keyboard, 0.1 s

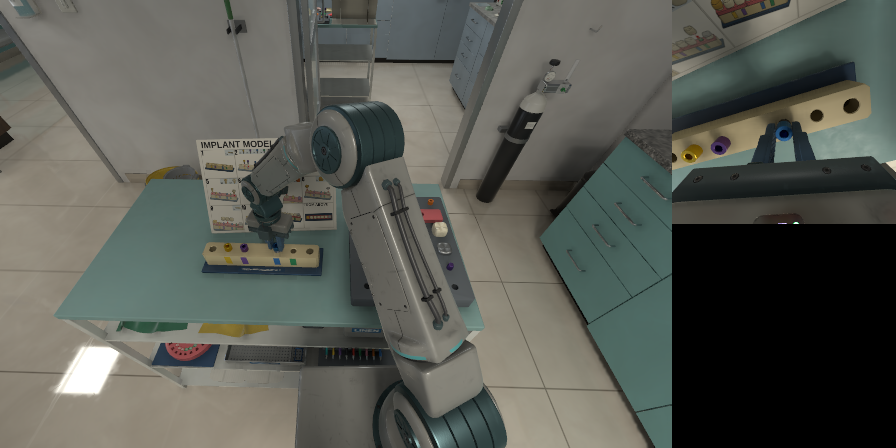R -173 653 497, 0 100 -1, 97 0 -24, 21. Base. Camera 736, 0 75 66, 100 0 0

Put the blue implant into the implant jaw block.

> e12 x21
